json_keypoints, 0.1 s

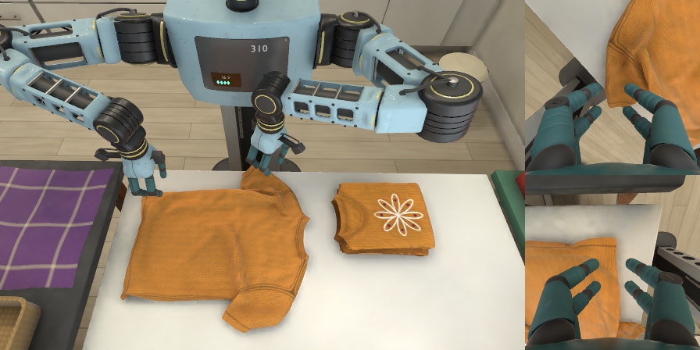R 306 -222 71, 0 0 -100, -100 1 0, 34, tips 18 -25 131, 19 25 131, -19 26 131, -19 -25 131. L 239 57 72, 4 -3 -100, 79 -61 5, 31, tips 18 23 132, 19 -24 132, -19 -24 131, -19 23 131. Base. Camera 715 58 749, -54 -2 -84, -2 100 -1
{"right": {"points": [306.1, -222.5, 191.1, 333.3, -222.4, 71.1, 278.8, -222.0, 71.1], "thumb": [18.4, -25.3, 131.4], "index": [18.6, 25.3, 130.9], "middle": [-18.6, 25.9, 131.0], "ring": [-18.6, -25.5, 130.7]}, "left": {"points": [234.6, 60.3, 192.1, 259.5, 41.2, 73.6, 219.5, 72.5, 71.0], "thumb": [18.4, 23.4, 131.7], "index": [18.6, -23.7, 131.5], "middle": [-18.6, -23.8, 131.3], "ring": [-18.6, 23.3, 131.4]}, "base": [0.0, 0.0, 0.000]}

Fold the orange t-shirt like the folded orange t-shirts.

{"right": {"points": [305.5, -221.9, 190.8, 332.8, -222.0, 70.8, 278.1, -222.0, 70.8], "thumb": [18.4, -25.4, 131.3], "index": [18.6, 24.7, 130.8], "middle": [-18.6, 25.3, 131.0], "ring": [-18.6, -24.9, 130.7]}, "left": {"points": [234.1, 58.8, 191.5, 259.0, 40.2, 72.8, 218.9, 71.8, 70.5], "thumb": [18.3, 23.5, 131.7], "index": [18.6, -23.2, 131.4], "middle": [-18.6, -23.8, 131.2], "ring": [-18.6, 23.4, 131.4]}}
